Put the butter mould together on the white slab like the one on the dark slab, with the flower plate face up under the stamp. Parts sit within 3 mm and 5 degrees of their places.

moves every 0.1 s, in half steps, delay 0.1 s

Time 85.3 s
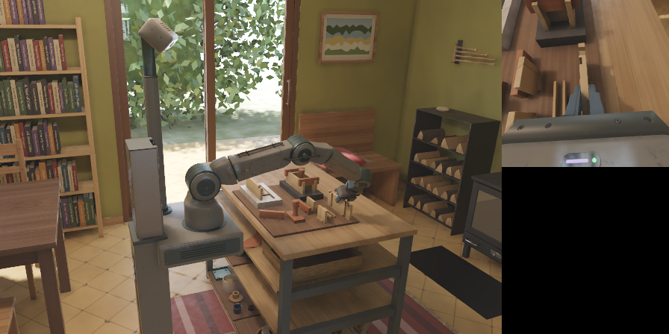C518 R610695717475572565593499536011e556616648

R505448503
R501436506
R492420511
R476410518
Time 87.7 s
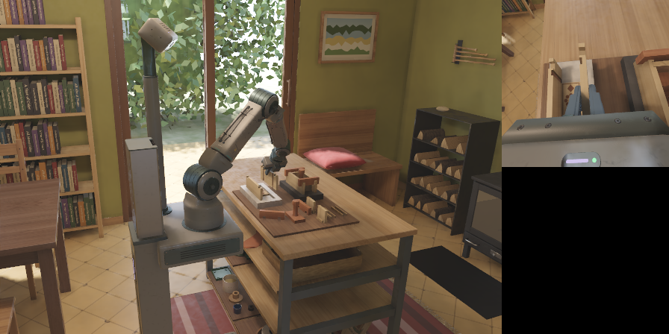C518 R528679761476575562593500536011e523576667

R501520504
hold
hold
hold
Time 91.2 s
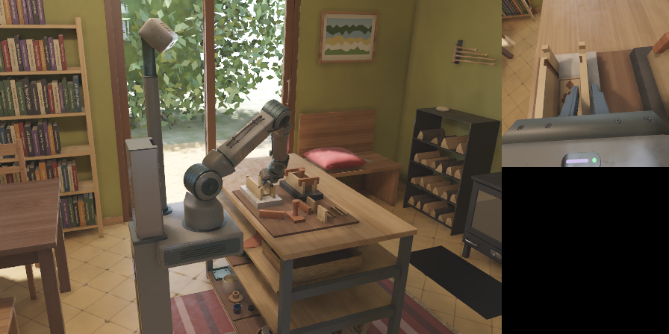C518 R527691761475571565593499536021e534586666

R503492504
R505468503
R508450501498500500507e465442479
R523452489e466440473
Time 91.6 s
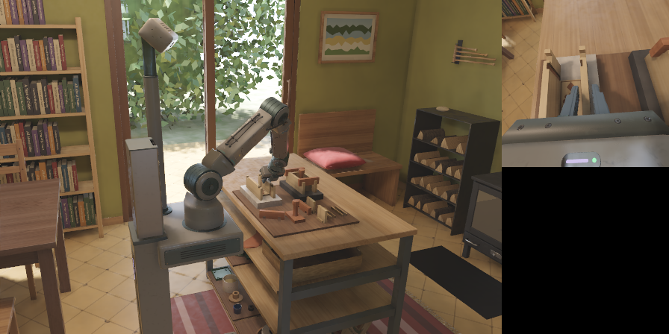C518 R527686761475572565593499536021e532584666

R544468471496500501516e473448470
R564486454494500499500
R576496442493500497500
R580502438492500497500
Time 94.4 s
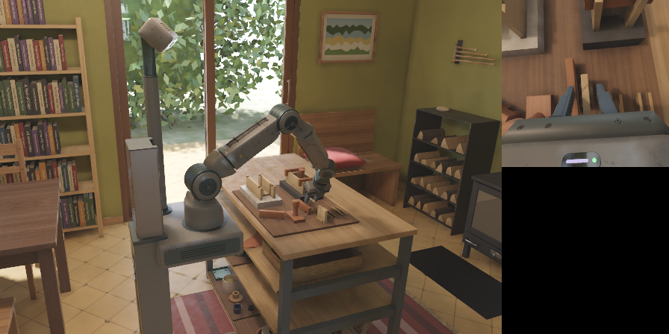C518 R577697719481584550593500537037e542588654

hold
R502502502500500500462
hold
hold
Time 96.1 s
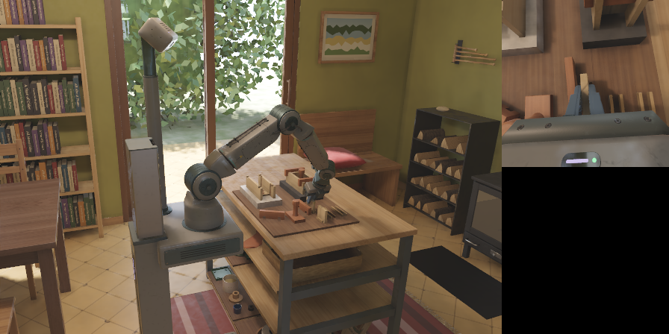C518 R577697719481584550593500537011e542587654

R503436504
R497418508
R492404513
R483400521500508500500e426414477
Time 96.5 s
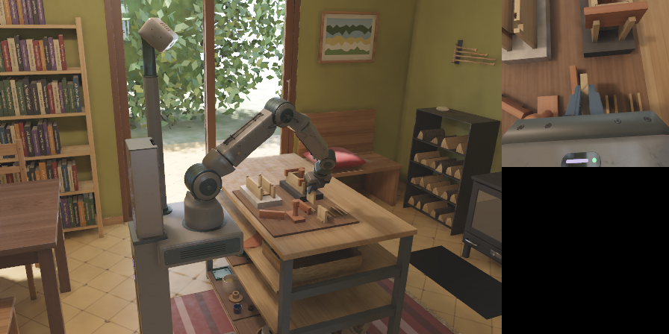C518 R576683719481584550593500537011e536579653

R476408526500518500500
R468422533500528500500
R463436540500534500500
R458452543500538500500
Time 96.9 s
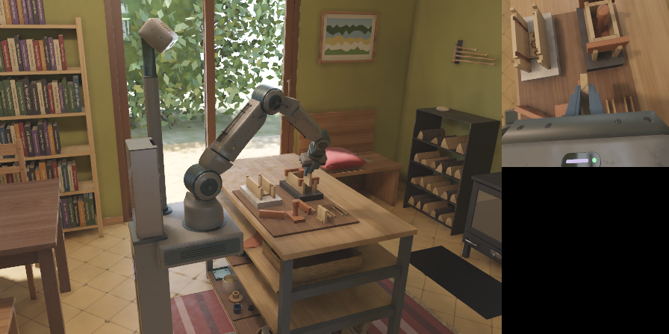C518 R571664724487585552597499526011e524567652

R456464545500538500500
R454478545500538500500
R454490545500538500500
R454498545500538500500
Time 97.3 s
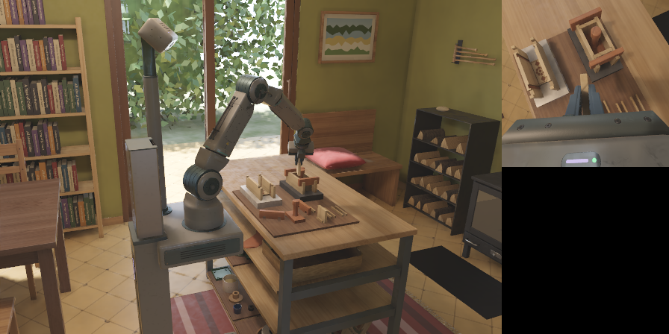C518 R561655733501585553600499499011e510559654

R454502543502536500500
R456508543502536500500
R457512541500538500500
R457516541500538500500e397488540
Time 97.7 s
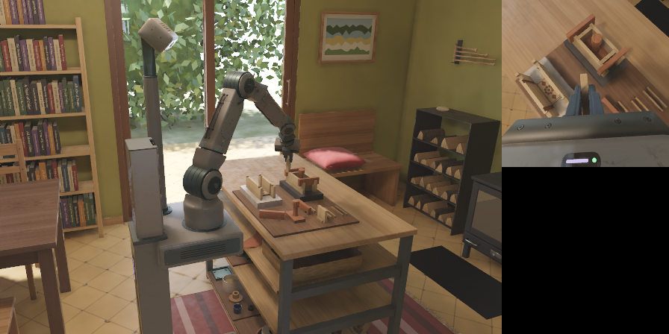C518 R550656743517585551595500469011e496556662

R457520541500538500500e382496548
R457518539500538500500e372506551
R457518539500538500500e368516550
R456518541500538500500
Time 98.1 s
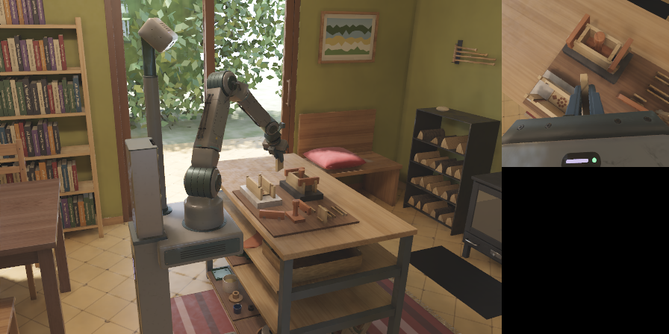C518 R541659750528585545585500447011e481558673

R454518541500538500500
R452518544500536500500
R450518544500536500500
R448524546500538500500
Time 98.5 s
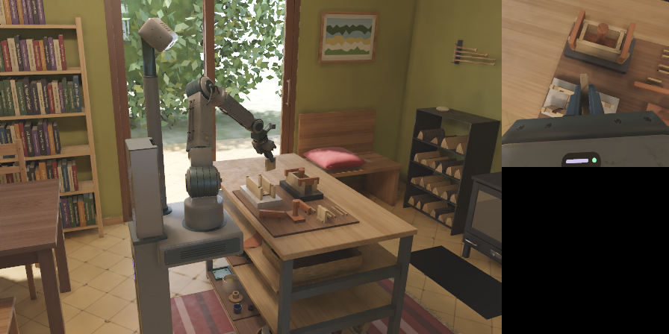C518 R531662759539585536568500426011e459568685

R446530546500538500500
R453536539500532500500
R464538530500526500500
R480538517500520500500
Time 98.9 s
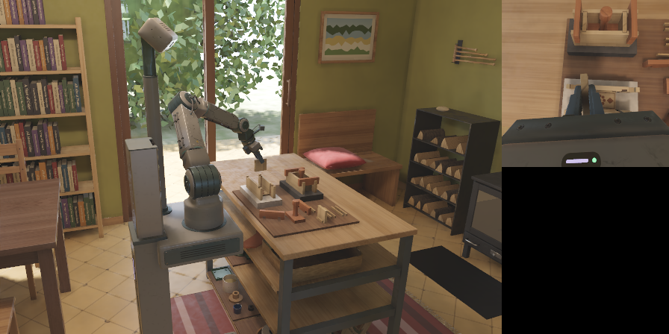C518 R519667767546585524547500412011e440585695

R492534511500514500500
R499522504
R502510502500502502500
hold
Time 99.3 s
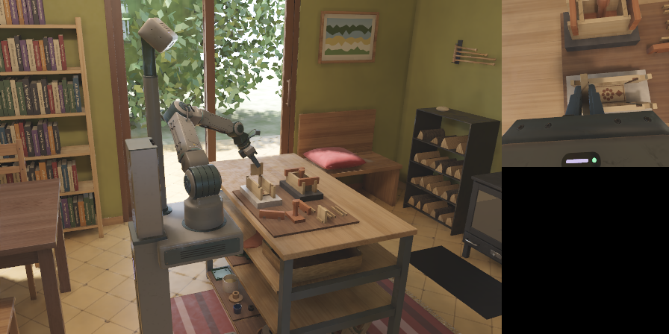C518 R516673770549585519537499407011e436594698

hold
hold
hold
R502502500
R500504500
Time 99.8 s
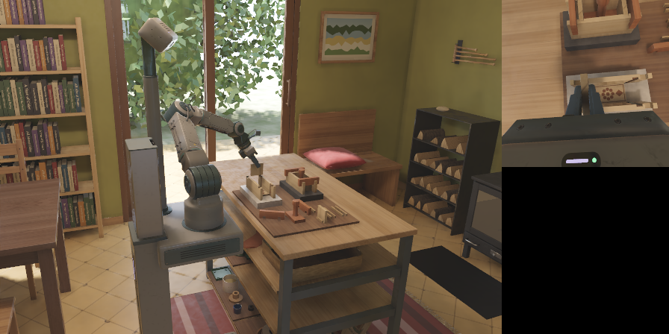C518 R516673769548585519537500407011e436593698

hold
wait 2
R502504500
R500510500
R500514502498500498500
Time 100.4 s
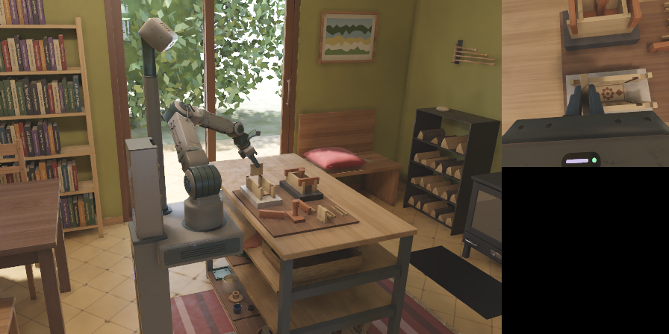C518 R516674769548585519537500407011e436593698

R500514502
R500510502
R502508500
R502508500
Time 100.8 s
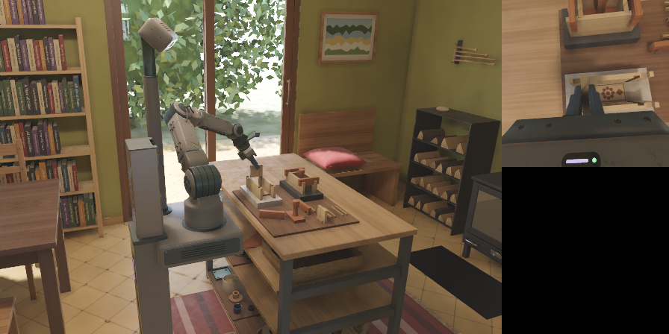C518 R515676769549585518537499407011e435595699

R502510502
R502512502
R504514501
R502516502
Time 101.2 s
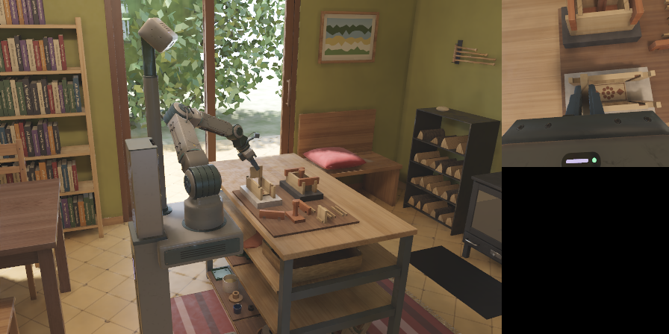C518 R515677769549585518537499407011e435596699

R502514502
R502514502
R502514502
R502516502
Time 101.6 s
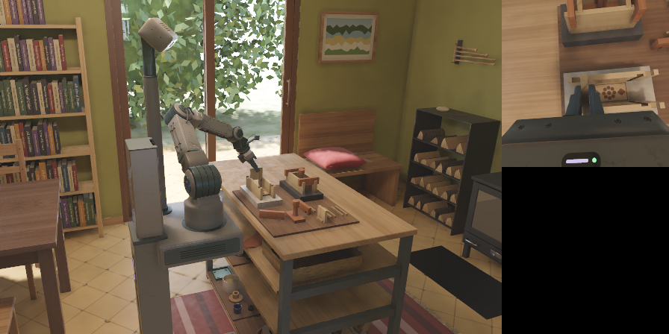C518 R516679769549585518537499407011e435597700

R502514500
R502514500
R502514502
R502514502
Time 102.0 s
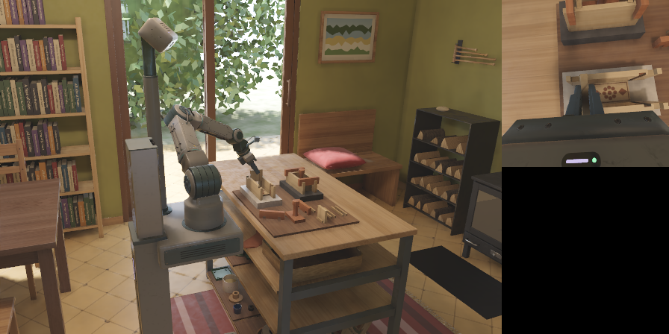C518 R516682769549585518537499407011e435598700

R502514502
R502514500
R502514502
R502514502
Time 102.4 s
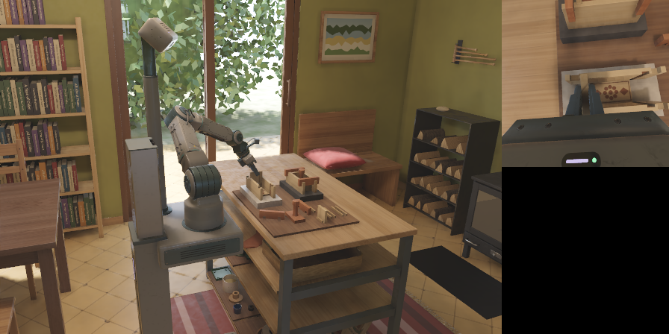C518 R515685769549585518537499407011e435600701

R502514502
R502514500
R502516500
R502516502
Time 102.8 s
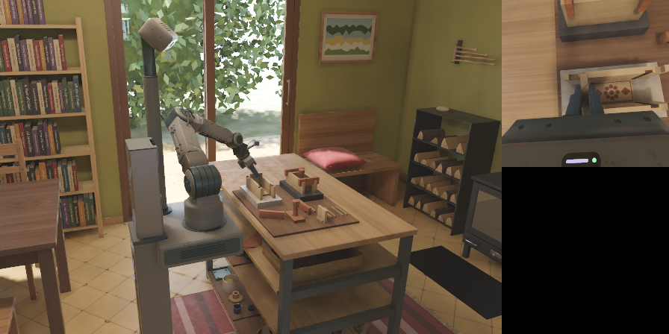C518 R515687769549585518537499407011e435600702

R502514502
R502514502
R502514500
R502514502e478490487
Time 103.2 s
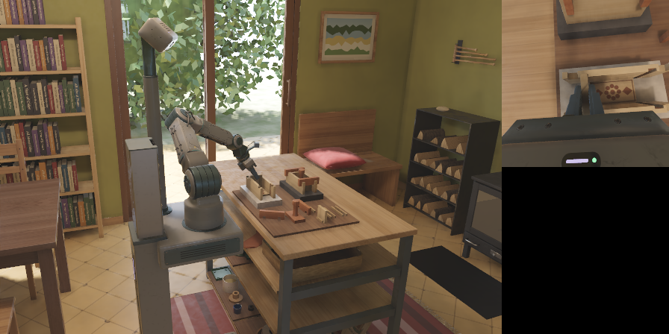C518 R515689769549585518537499407011e435602702

R502512502e478488485
R502510502e476492485
Re472494486
R502506500
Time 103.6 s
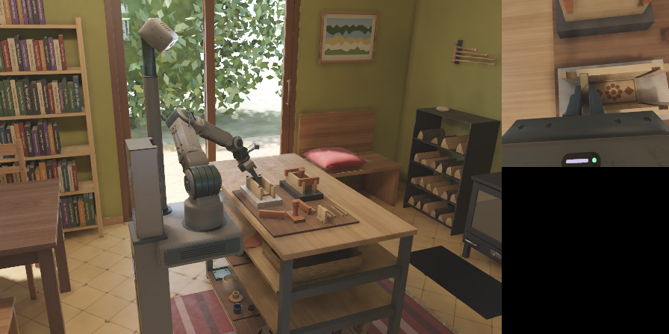C518 R516691769549585518537499407011e436602703

hold
hold
R502504502500500500510
hold
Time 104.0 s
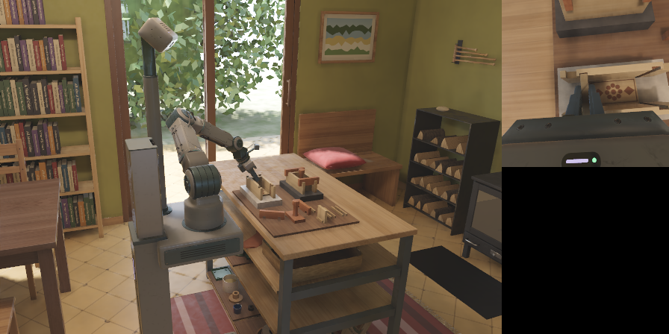C518 R515691769549585518537499407013e436602703

hold
R502486502
R502460502500500500507
R514452488500506500500
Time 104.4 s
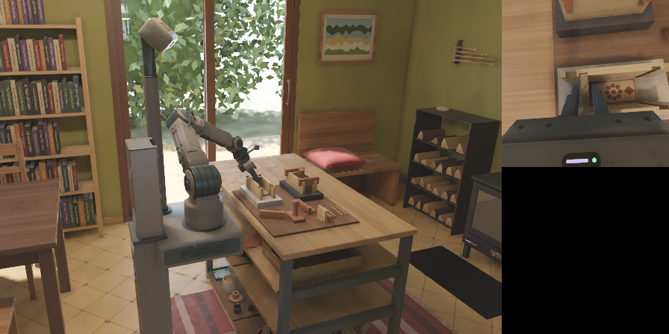C518 R516691769549585518537499407021e436602702

R534462469500516498510
R553482450500526498500
R567492435501532496500
R574500428501536496500
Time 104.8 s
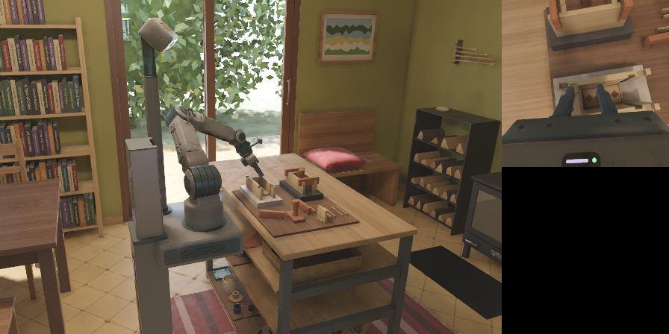C518 R523682762552584512524499403038e436599701

R572504429501538494500
R567504433499538494500
R561504436499538496500
R562502438499538496500
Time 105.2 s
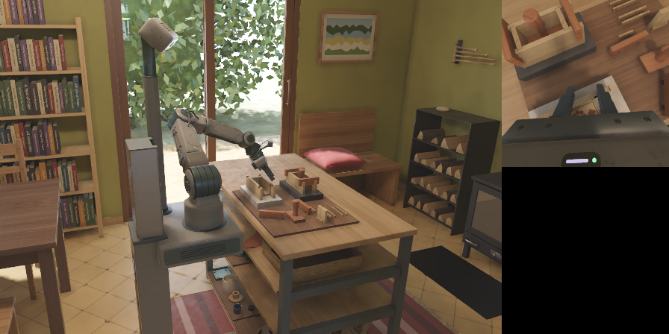C518 R536682748557582499501499400038e438603704

R562504438499538494500e497518505
R558502441497538494500e499520506
R558502441497538496500
R558502441497538496500
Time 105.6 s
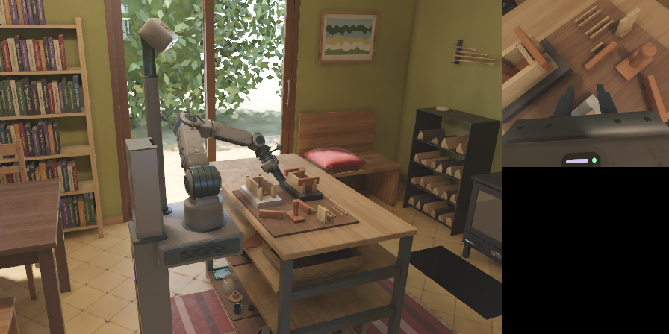C518 R549682734557580481470499405038e445611709

R556504441497536494500
R554504441497536494500
R556504441497538496500
R558504441497538496500
